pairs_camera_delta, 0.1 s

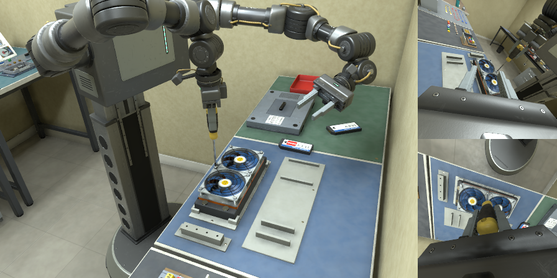R 9 -47 983, 7 84 53, -8 -53 85, 33. L 281 -82 984, -80 55 -25, -59 -62 52, 46. Base. Camera 717, -7 -84 -54

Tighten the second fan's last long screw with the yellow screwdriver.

R: position x=+0 y=-2 z=-2 rotation rx=-1.5 ry=-19.6 rz=-12.0 grip=-32 | L: position x=+0 y=+0 z=+0 | base forward=+0 left=+0 turn_left=+0.0
